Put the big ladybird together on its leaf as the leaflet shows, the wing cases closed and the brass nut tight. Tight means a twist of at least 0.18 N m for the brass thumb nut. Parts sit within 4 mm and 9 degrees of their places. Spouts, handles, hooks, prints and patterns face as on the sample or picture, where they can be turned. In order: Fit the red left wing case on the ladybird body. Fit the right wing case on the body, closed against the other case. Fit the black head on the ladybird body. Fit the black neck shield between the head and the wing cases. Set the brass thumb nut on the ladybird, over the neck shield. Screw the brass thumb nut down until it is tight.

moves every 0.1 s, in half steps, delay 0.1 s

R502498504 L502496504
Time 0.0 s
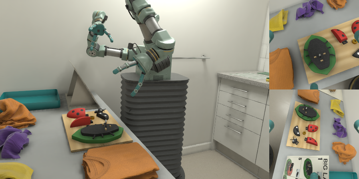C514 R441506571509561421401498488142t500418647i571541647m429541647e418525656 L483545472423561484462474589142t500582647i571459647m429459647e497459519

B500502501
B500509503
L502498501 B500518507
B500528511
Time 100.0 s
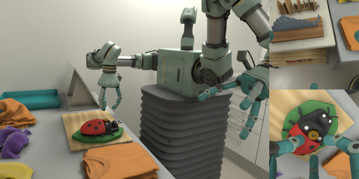C514 R468574473494600492563498423039t500473647i523514647m475514647e442531539 L557545373430562464439474575142t500582647i571459647m429459647e558459421

R521442529485438524500
R521442529487438525500
R520446527488442524500
R517452524491450523500
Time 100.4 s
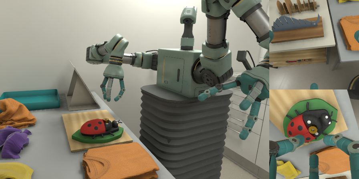C514 R471566476486597481585502447039t500473647i523514647m476513647e442524544 L557545373430562464439474575142t500582647i571459647m429459647e558459421

R513462519493462520500
R510472514495472514500
R505484511497484508500
R503490507
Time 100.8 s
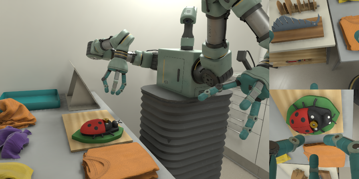C514 R473560479481595474593510466038t500473647i523514647m476513647e442519547 L557545373430562464439474575142t500582647i571459647m429459647e558459421

hold
hold
hold
hold
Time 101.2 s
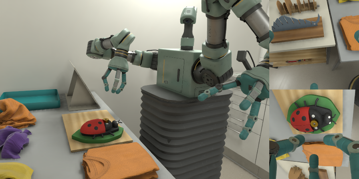C514 R473559479480594474594510468038t500473647i523514647m476513647e442519548 L557545373430562464439474575142t500582647i571459647m429459647e558459421

hold
hold
hold
hold
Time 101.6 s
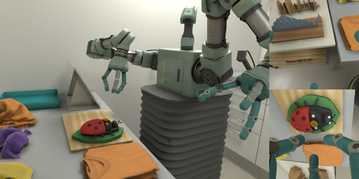C514 R473559479480594474594510468038t500473647i523514647m476513647e442519548 L557545373430562464439474575142t500582647i571459647m429459647e558459421

hold
hold
hold
hold
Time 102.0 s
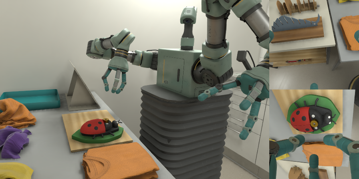C514 R473559479480594474594510467038t500473647i523514647m476513647e442519548 L557545373430562464439474575142t500582647i571459647m429459647e558459421

done
